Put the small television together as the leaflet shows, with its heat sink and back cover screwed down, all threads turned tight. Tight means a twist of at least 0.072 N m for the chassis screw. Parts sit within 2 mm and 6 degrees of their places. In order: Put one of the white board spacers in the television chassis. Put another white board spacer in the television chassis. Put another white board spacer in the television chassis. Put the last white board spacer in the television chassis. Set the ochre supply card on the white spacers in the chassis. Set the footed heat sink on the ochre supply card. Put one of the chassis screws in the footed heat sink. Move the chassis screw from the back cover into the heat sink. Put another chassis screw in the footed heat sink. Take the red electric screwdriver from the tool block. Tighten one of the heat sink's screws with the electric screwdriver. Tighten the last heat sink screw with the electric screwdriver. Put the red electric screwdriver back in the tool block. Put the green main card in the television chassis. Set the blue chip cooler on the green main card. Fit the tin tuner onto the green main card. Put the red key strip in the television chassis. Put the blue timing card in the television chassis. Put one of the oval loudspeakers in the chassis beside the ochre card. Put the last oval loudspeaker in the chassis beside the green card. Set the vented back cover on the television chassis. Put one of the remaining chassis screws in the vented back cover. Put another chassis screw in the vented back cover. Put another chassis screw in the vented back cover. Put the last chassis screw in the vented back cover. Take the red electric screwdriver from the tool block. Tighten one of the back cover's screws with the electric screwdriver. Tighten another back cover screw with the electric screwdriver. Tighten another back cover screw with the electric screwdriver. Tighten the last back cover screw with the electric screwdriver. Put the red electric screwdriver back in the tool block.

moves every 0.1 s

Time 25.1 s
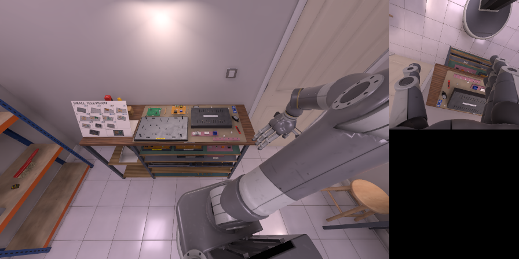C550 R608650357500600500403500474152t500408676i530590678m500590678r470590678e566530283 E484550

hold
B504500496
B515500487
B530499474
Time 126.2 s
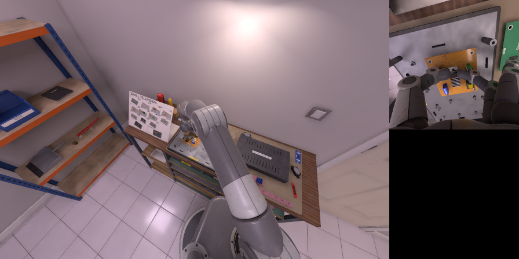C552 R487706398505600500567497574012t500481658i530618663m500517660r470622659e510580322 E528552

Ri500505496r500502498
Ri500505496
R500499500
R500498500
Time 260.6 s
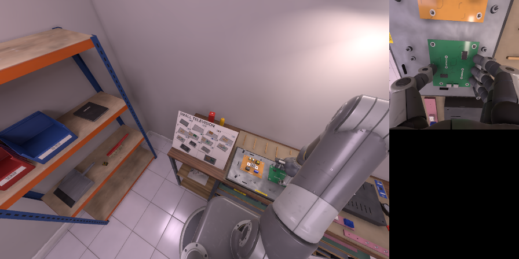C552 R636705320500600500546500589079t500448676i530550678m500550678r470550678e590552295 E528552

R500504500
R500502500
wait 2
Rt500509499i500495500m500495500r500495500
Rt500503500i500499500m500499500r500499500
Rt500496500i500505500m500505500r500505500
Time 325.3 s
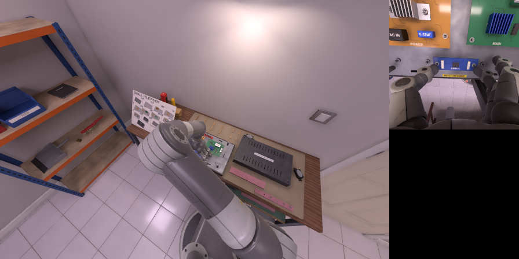C552 R502707360500600499587499451082t500451674i530595676m500556678r470595676e480570292 E528552

hold
Rt500508499m500489500r500499500
Rt500503500m500496500r500499500
Rt500499500m500501500r500501500
Rt500498501m500502500r500501500
Rt500496501m500504500
Rt500495501m500505500
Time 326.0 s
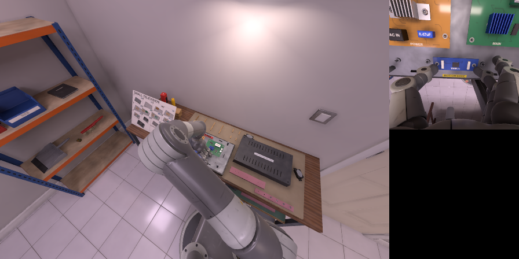C552 R502707360500600499587499451085t500450675i530595676m500558678r470596676e480570292 E528552

Rt500487501i500514493m500510500r500513493
Rt500483501i500517491m500508500r500517491
Rt500480501i500517490r500520488
Rt500488500i500516489r500516489
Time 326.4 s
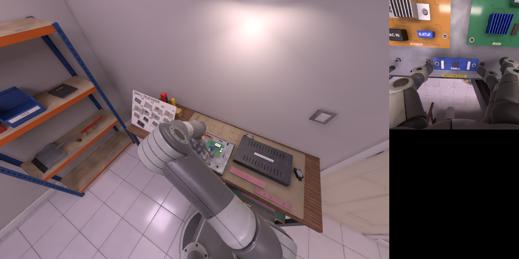C552 R502707360500600499587499451108t500435676i530609668m500567678r470611668e480570292 E528552

Rt500495500i500514490r500512491
Rt500501499i500511492r500509493
Ri500506495
Rt500501500
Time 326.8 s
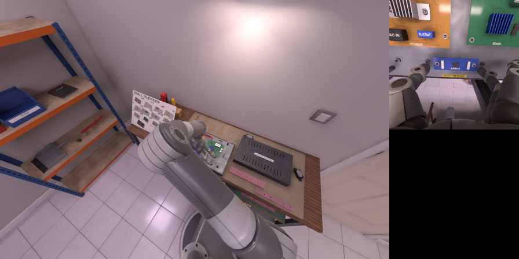C552 R502707360500600499587499451113t500431676i530624658m500567678r470623658e480570292 E528552

hold
R500499500i500502498r500501499
R500490499
R502481499
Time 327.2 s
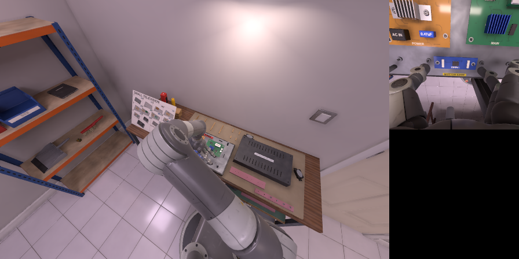C552 R502704360500600499587499451113t500430676i530623659m500567678r470624657e480569291 E528552

R509482498
R516488497
R513494498
hold
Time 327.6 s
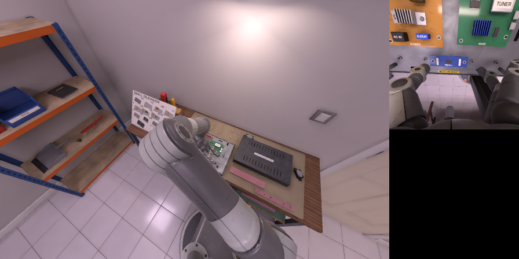C552 R507699359500600499587499451113t500430676i530623659m500567678r470625657e483564290 E528552

hold
hold
hold
Rt500497501m500503501
Rt500490501m500510501
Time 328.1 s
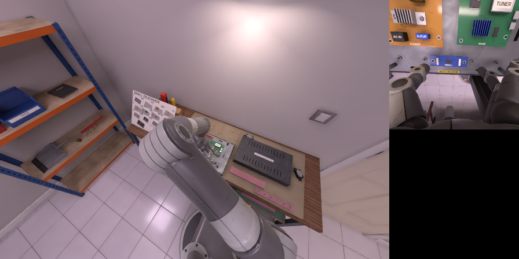C552 R507699359500600499587499451117t500429677i530623659m500569678r470625657e483564290 E528552

Rt500483501m500518501
Rt500484500m500519499
Rt500486499m500514499
Rm500506499
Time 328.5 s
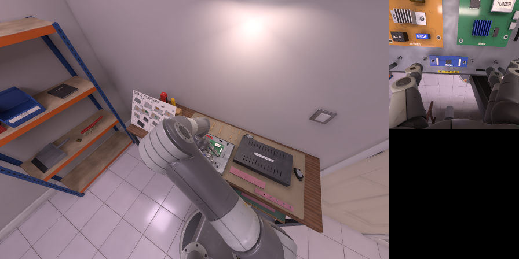C552 R507699359500600499587499451152t500413677i530623659m500589678r470625657e483564290 E528552

Rt500495499
hold
R502499500t500502500i500502498m500496500
R510495498500501500500t500511500m500488500
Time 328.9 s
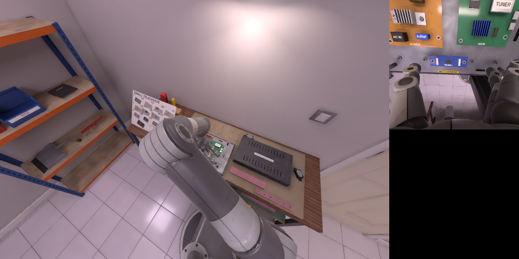C552 R507699359500600499587499451152t500408676i530623659m500589678r470625657e483564290 E528552

R521489496500503500500t500512500m500488500
R533487493500505500500t500510499m500489499
R543487492499506500500t500508499m500489500
R550490490499507500500t500507500m500488500
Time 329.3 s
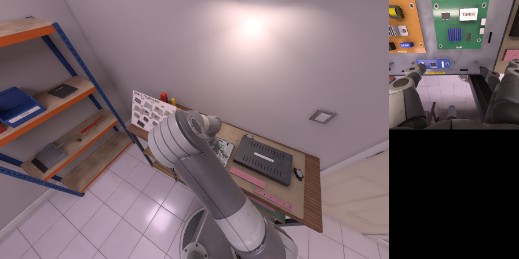C552 R523693356500600499583499444127t500422676i530622660m500572678r470625657e489558291 E528552

R556493490500509500500t500507500m500488500e520491511
R558496489500510500500t500507500m500488500
R559497488499511499500t500507500m500488500
R559499489499512499500t500508499m500488500
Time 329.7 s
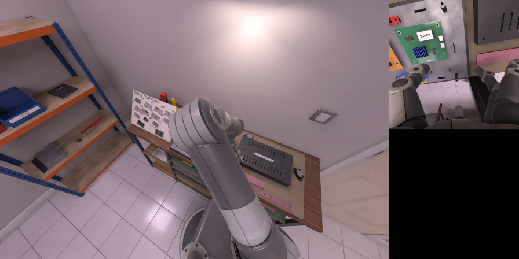C552 R549692351500600498573499432105t500430676i530622660m500558678r470625657e500555297 E528552

R559500489500512499500t500508499m500488500
R559500489500512499500t500509499m500490500
R559500488500512499500t500509500m500495500
R559500489499512499500t500510500m500496500
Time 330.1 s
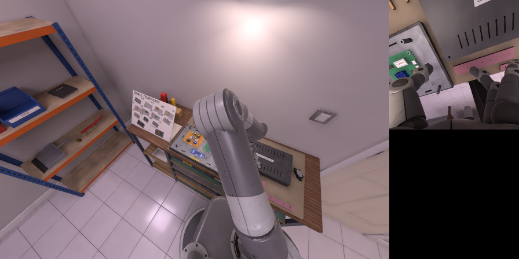C552 R575692345500600498559498419085t500439676i530622660m500548678r470625657e513555306 E528552

R558500489499513500500t500510500m500498500e529509522
R559500489500513500500t500510500e531510521
R559500489500513499500t500501500m500496500
R559499488500513499500t500509500i500500499m500483498r500496503
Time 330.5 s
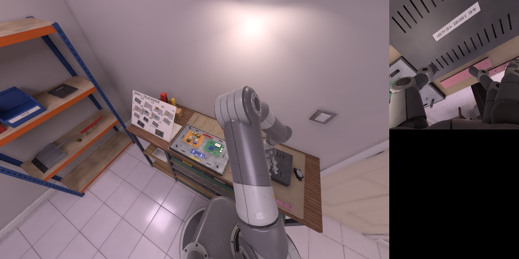C552 R601692340500600497541498409074t500447676i530622660m500545678r470625657e527560315 E528552

R558499489500513499500t500504500i500503497m500501500r500500499
R559500489500512499500t500511499i500501499m500490498r500497502
R559500489500512499500t500501500m500509501r500503498
R559500489500512500500i500503497
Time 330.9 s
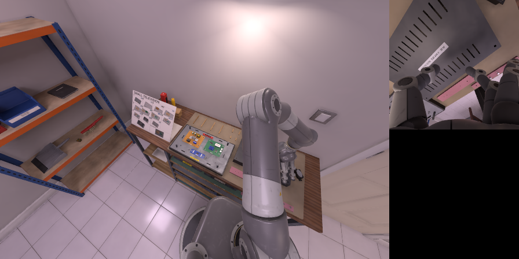C552 R628692335500600497523497403062t500454676i530620662m500540678r470624657e545566322 E528552

R558501488500511500500i500505496
R558503488500511499500
R557505489500510499500
R553509490500509499500i500504496e541526504
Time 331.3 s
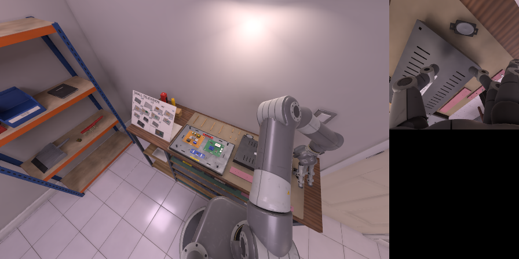C552 R653694330499600496507496400070t500452676i530622659m500545678r470625657e566574324 E528552

R548513491500508499500
R539516493500506499500i500503497
R531517494501505499500i500505496
R524516496501504499500
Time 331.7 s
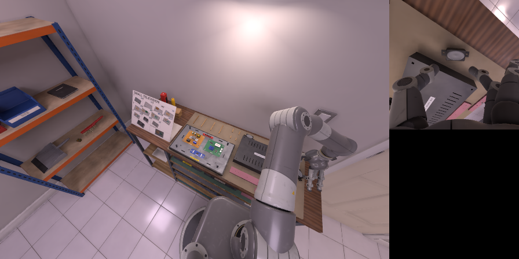C552 R670701326499600496498496400070t500452676i530623658m500546678r470625657e581585325 E528552

R517514497i500503497
R509509499500501499500
hold
hold
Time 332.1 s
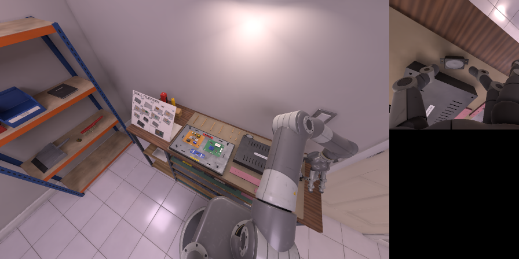C552 R673704326499600496496496400070t500452676i530625657m500546678r470625657e586590324 E528552

hold
hold
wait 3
R500506499
R501513498
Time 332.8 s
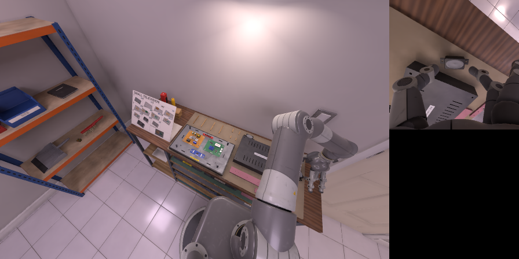C552 R673705326500600496496496400070t500452676i530625657m500546678r470625657e586590324 E528552

R501516498
R501515498501501500500
R500512499
R500508499500500499500
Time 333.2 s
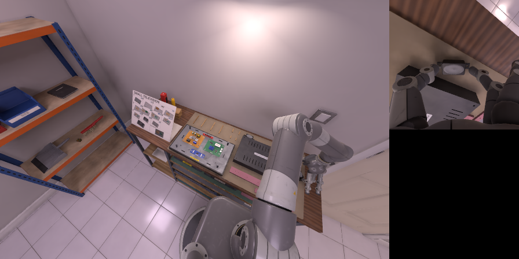C552 R673711325499600497495497400070t500452676i530625657m500546678r470625657e588594324 E528552

R500504500
hold
hold
Rt500504500m500496500
Rt500505500m500495500
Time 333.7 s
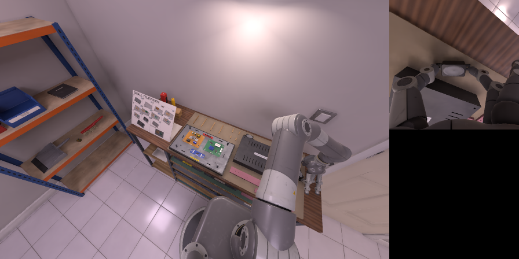C552 R673712325500600497496497400070t500452676i530625657m500545678r470625657e587594325 E528552

Rm500495500
Rt500505500m500495500
Rt500505500m500495500
Rt500505500m500495500
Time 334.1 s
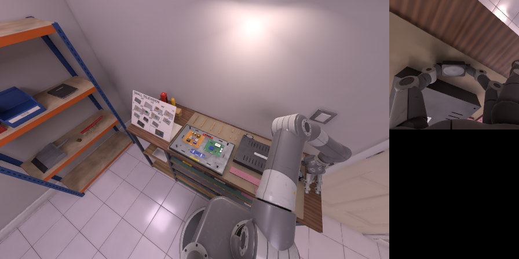C552 R673712325500600497496497400058t500458676i530625657m500539678r470625657e587594325 E528552

Rt500505500m500494500
Rt500501500m500498500
Rt500503499i500496504m500494498r500498502
Ri500493506r500495505
Rt500504499i500493506m500493498r500493506
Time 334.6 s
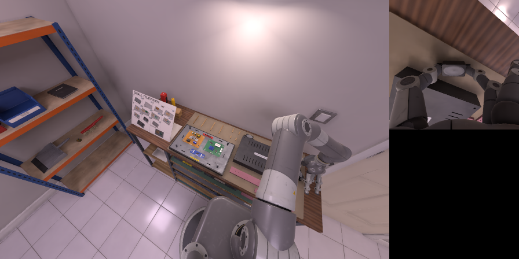C552 R673712325500600497496497400054t500459676i530622659m500537678r470623658e587594325 E528552

Rt500505499i500494505m500494499r500494505
Ri500493505r500494504
hold
Rr500495503
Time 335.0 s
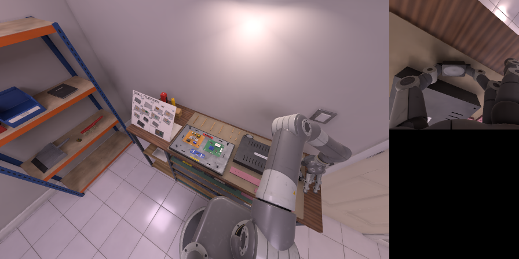C552 R673712325500600497496497400054t500459676i530615665m500537678r470616664e587594325 E528552

R500498500i500495503r500493505
R500492500
R500483500
R499471500500499500500
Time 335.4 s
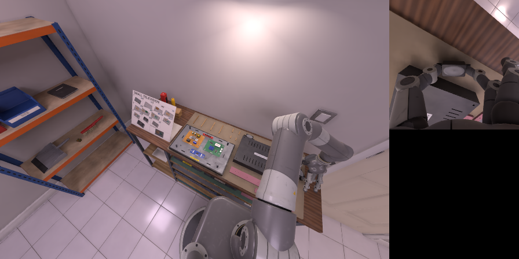C552 R673709325500600497496497400054t500460676i530609668m500537678r470609669e587592324 E528552

R495464501500497501500
R479466506500495501500e476475501
R460474510500494500500
R445484514499492500500
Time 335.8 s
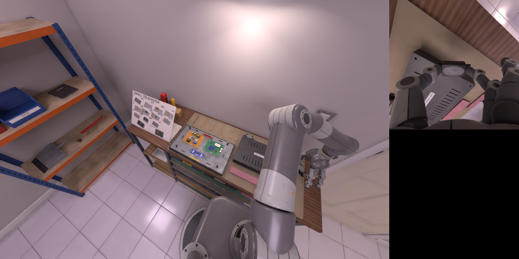C552 R664695327501600497503497400054t500460676i530609668m500537678r470608670e576581324 E528552

R440492515499492500500
R439498515499491500500
R439500515500491501500
R439500515500491501500
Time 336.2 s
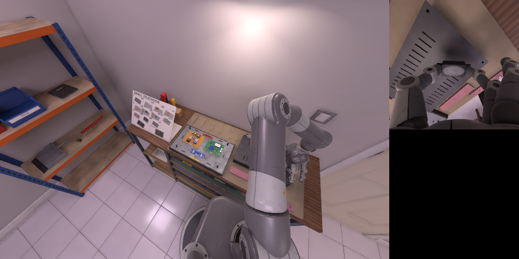C552 R638693334501600497516497401054t500460676i530609669m500537678r470608670e554571324 E528552

R439500516499490501500
R439500516499490501500e453490491
R439500516500490501500
R439500515500489500500
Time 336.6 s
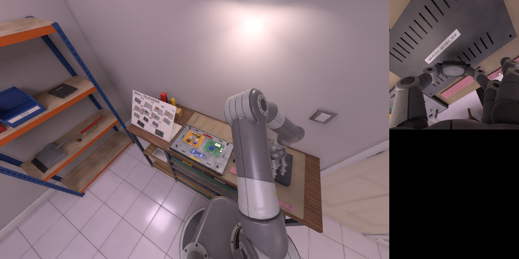C552 R611693341501600497531497405054t500460676i530609669m500537678r470608670e534565320 E528552

R439500515500489500500
R439500515499489501500
R439500515499489501500
R440500515500489501500
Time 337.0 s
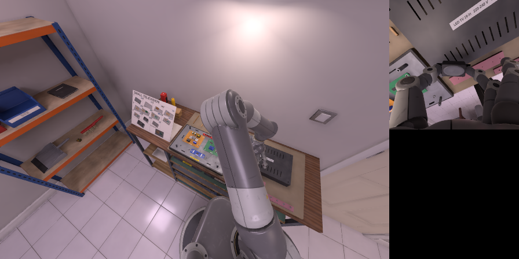C552 R583693348502600497547496412054t500460676i530609669m500537678r470608670e516561312 E528552

R440500515500489501500e465498481
R440500515500489500500
R439500515500489500500
R439500515500489501500
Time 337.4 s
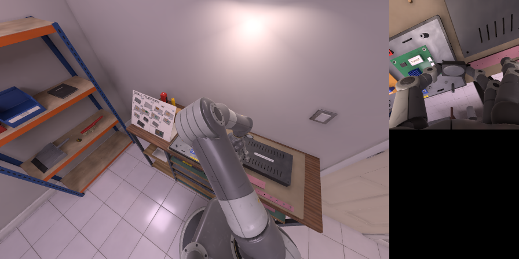C552 R556693355503600497561496421054t500460676i530609669m500537678r470608670e501561303 E528552

R440500515500489501500
R440500515500489501500
R439500515500490500500
R439500515500491500500
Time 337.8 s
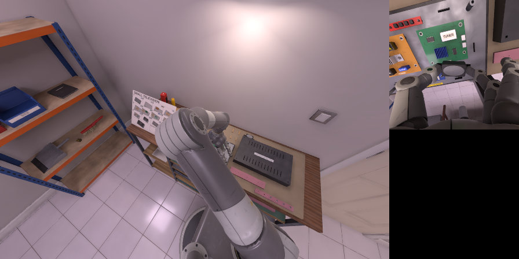C552 R529693362503600497573496432054t500460676i530609669m500537678r470608670e489563296 E528552

R439500515500491501500e478512488
R440500516500491501500
R441500515500492501500
R445502513501492501500
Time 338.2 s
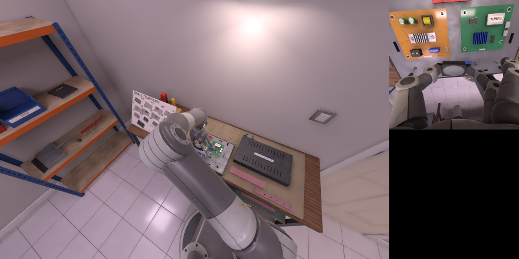C552 R502693369503600497582496442054t500460676i530609669m500537678r470608670e480569291 E528552

R451504512501493501500
R458507510500495500500
R466509509500497500500
R479513506501497501500
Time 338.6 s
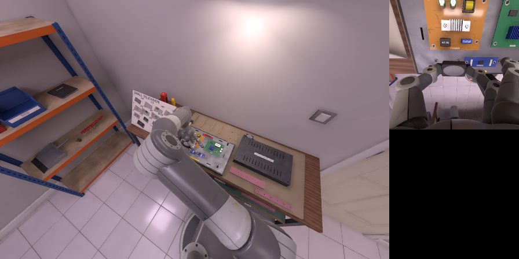C552 R483696374504600498586495449054t500460676i530609669m500537678r470608670e475576291 E528552

R491515502
R498510501500499501500
R500503501
hold
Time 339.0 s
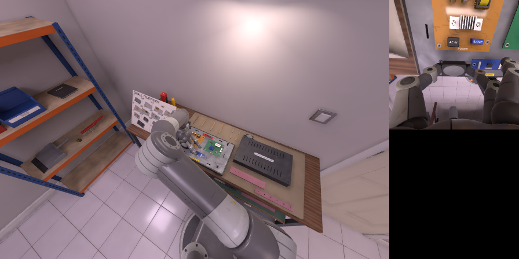C552 R481701375503600498587496451054t500460676i530609669m500537678r470608670e475579292 E528552

hold
hold
hold
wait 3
R500501500
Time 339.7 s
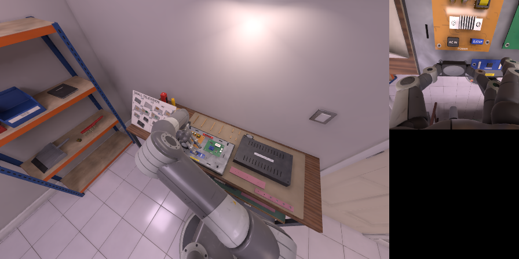C552 R481701375503600498587496451054t500460676i530609669m500537678r470608670e475579293 E528552

R500503501501500500500
R501505501
R501505500501500500500
R500505500
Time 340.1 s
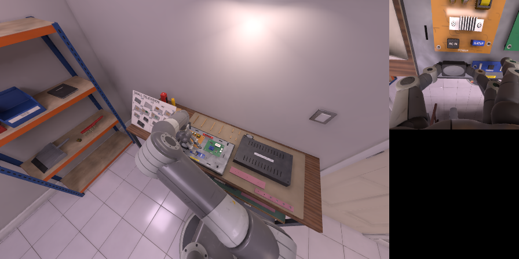C552 R481703375503600499587497451054t500460676i530609669m500537678r470608670e474580293 E528552

R500505500
R500505500
R500505500
R500505500
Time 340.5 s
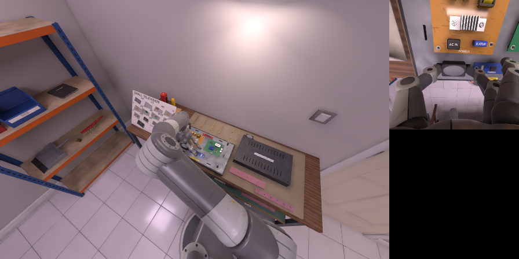C552 R481705376503600499587497451054t500460676i530609669m500537678r470608670e474582293 E528552

R500505500
hold
R500500500
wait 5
Rt500504500i500499501m500495500
R501500499t500502500i500499500m500498500
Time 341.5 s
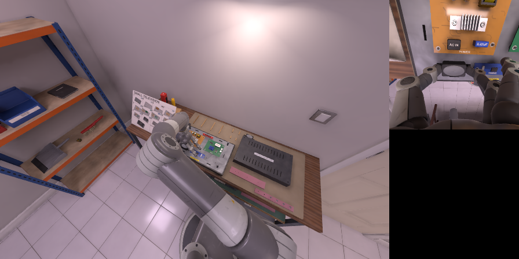C552 R481706376503600499587497451054t500460676i530609669m500537678r470608670e474582294 E528552

Rt500499500i500501500m500501500
Rt500498500i500501500m500502500
R500500500t500497500m500503500
Rt500496500i500499500m500504500
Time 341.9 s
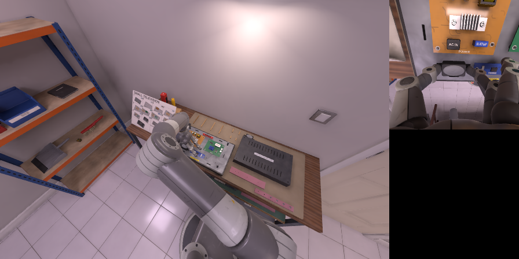C552 R481706375503600499587497451058t500458676i530610669m500539678r470608670e474582294 E528552

Rt500492500i500505496m500508500r500506496
Ri500510492r500511492
Rt500496500i500512491r500513490
Ri500510492r500511492
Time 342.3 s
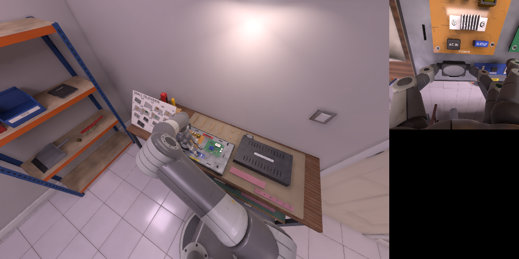C552 R481706375503600499587497451071t500451676i530619662m500546678r470619662e474582294 E528552

Ri500507495r500507494
hold
Ri500502498r500502498
hold
Rr500501499
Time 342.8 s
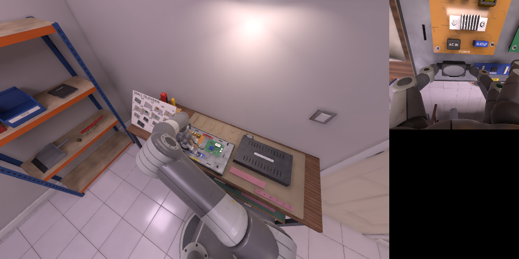C552 R481706375503600499587497451072t500451676i530624658m500546678r470624657e474582294 E528552

Rm500499500
R502492500500499500500
R505481501500498500500
R515477503500493500500
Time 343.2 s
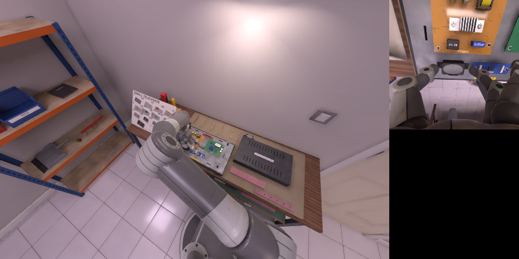C552 R482702376503600500588497452071t500451676i530624657m500546678r470624657e475579293 E528552

R528481505499486501500
R540488508498479501500
R547493510498474500500
R547496510499472500500
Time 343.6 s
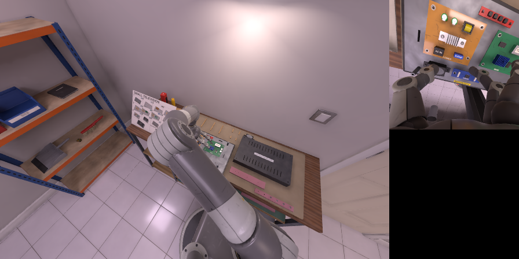C552 R498696379503600499598497481071t500451676i530624657m500546678r470624657e485571299 E528552

R545497509499472500500
R544499509499472500500
R542500508498471499500
R540499508498471499500
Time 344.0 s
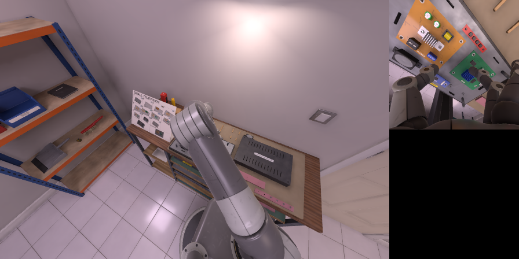C552 R517696383504600498597497525071t500451676i530624657m500546678r470624657e499566307 E528552

R538499508499471499500
R538500508499471499500e525496512
R537500507499472499500e525497511
R537500507499472499500e526497510
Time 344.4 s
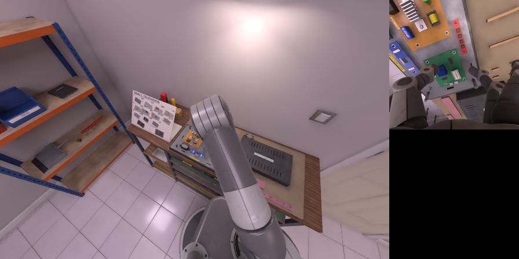C552 R534696386506600498576497565071t500451676i530624657m500546678r470624657e511564313 E528552

R537499507499471499500
R536499507499471499500
R536500508500471499500
R536500507500471499500
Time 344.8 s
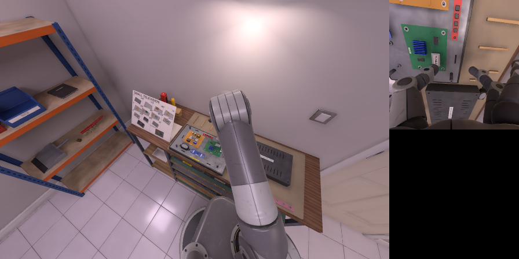C552 R550695389507600500540497592071t500451676i530624657m500546678r470624657e524563317 E528552

R537499507500471498500
R537500507500472498500
R538500507500472498500
R539500508500471499500
